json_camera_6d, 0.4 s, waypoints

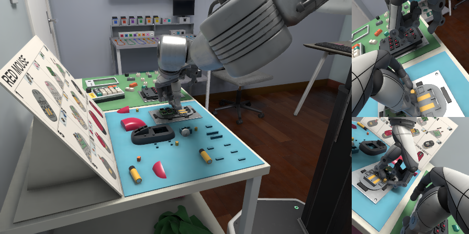R 29 -116 938, -11 94 32, -86 7 -51, 21, tips 15 25 122, 17 77 124, 7 47 81, -11 43 72. L -4 -32 862, 19 90 38, 43 28 -86, 4, tips 17 -35 123, 19 -64 124, 7 -47 75, -11 -44 66. Base. Camera 363, 0 -90 -44
{"right": {"position": [0.029, -0.116, 0.938], "rotation": [0.499, 0.330, -0.801, -0.859, 0.071, -0.507], "gripper": 0.021, "thumb": [0.015, 0.025, 0.122], "index": [0.017, 0.077, 0.124], "middle": [0.007, 0.047, 0.081], "ring": [-0.011, 0.043, 0.072]}, "left": {"position": [-0.004, -0.032, 0.862], "rotation": [0.885, -0.327, 0.332, 0.425, 0.276, -0.862], "gripper": 0.004, "thumb": [0.017, -0.035, 0.123], "index": [0.019, -0.064, 0.124], "middle": [0.007, -0.047, 0.075], "ring": [-0.011, -0.044, 0.066]}, "base": [0.000, 0.000, 0.000]}

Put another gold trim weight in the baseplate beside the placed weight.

{"right": {"position": [0.029, -0.116, 0.937], "rotation": [0.499, 0.331, -0.801, -0.859, 0.071, -0.507], "gripper": 0.020, "thumb": [0.016, 0.025, 0.122], "index": [0.017, 0.077, 0.124], "middle": [0.007, 0.047, 0.081], "ring": [-0.012, 0.043, 0.071]}, "left": {"position": [-0.004, -0.036, 0.859], "rotation": [0.885, -0.327, 0.332, 0.425, 0.276, -0.862], "gripper": 0.004, "thumb": [0.017, -0.036, 0.123], "index": [0.018, -0.065, 0.124], "middle": [0.007, -0.047, 0.079], "ring": [-0.011, -0.043, 0.070]}, "base": [0.000, 0.000, 0.000]}
